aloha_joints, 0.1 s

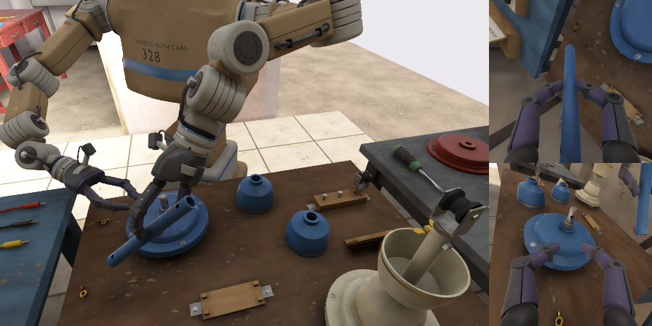R joints 66 14 -81 59 -32 32 114, 469 66 806, -1 94 -33, 94 12 31, 33, tips 0 -25 146, 0 24 147. L joints 113 37 -114 86 -44 4 123, 593 229 910, 52 -31 -80, -77 25 -59, 15, tips 0 15 145, 0 -16 146. Torso joints 393. Base. Camera 818 457 1263, -76 -24 -61, -31 95 1
[1.972, 0.653, -1.989, 1.500, -0.766, 0.064, 2.138, 0.12, 0.000, 0.015, 0.145, 0.000, -0.016, 0.146, 1.151, 0.240, -1.406, 1.026, -0.561, 0.566, 1.996, 0.26, 0.000, -0.025, 0.146, 0.000, 0.024, 0.147, 0.393, 0.000, 0.000, 0.000]

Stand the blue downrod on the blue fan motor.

[2.148, 0.423, -2.025, 1.576, -1.005, 0.043, 2.075, 0.00, 0.000, -0.006, 0.134, 0.000, 0.017, 0.129, 1.151, 0.240, -1.405, 1.028, -0.560, 0.565, 1.996, 0.26, 0.000, -0.025, 0.146, 0.000, 0.025, 0.147, 0.393, 0.000, 0.000, 0.000]
